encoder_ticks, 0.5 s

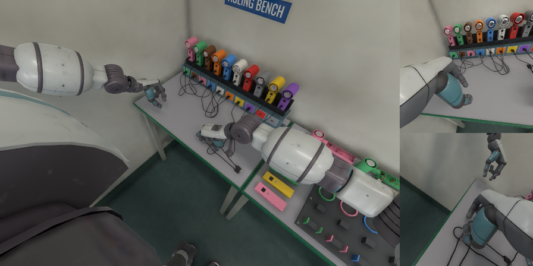R joints 66 19 -91 98 62 -42 -8, 478 232 41, 0 9 -100, 5 100 9, 9, tips 24 38 133, 26 79 136, 8 54 92. L joints 59 92 -85 109 53 -15 63, 519 534 124, 10 -33 -94, -97 -23 -2, 11, tips 21 -36 153, 23 -81 154, 9 -54 93. Torso joints 554. Base. Camera 108 39 743, 48 31 -82, 54 -84 0
2798,2260,1014,3162,2750,1575,1953,9,24,38,133,26,79,136,8,54,92,2719,3099,1081,3287,2647,1880,2763,11,21,-36,153,23,-81,154,9,-54,93,554,0,0,2048

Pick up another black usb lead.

2779,2254,991,3126,2735,1611,1935,8,24,38,133,26,78,135,8,54,93,2719,3101,1082,3288,2646,1880,2764,12,21,-35,153,23,-81,154,9,-54,93,554,0,0,2048
